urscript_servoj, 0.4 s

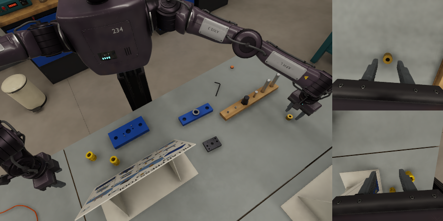R joints 118 54 -130 102 -71 12 26, 479 -312 167, 0 0 -100, -95 -30 0, 52. L joints 75 55 -134 16 -55 49 -1, 410 722 47, 0 0 -100, -95 -30 0, 44. Torso joints 819. Base. Camera 733 101 856, -53 5 -85, 22 97 -9
servoj([2.0666, 0.9494, -2.2673, 1.7762, -1.2345, 0.2168, 0.4618]) # right
rq_move(135) # right
servoj([1.3028, 0.9540, -2.3471, 0.2714, -0.9549, 0.8585, -0.0196]) # left
rq_move(153) # left
set_torso([0.819])
set_base([0.000, 0.000, 0.0000])

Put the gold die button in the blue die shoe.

servoj([2.0670, 0.9500, -2.2673, 1.7770, -1.2346, 0.2164, 0.4620]) # right
servoj([1.2285, 0.9217, -2.3962, 0.2339, -0.8299, 0.9300, 0.0990]) # left
rq_move(245) # left
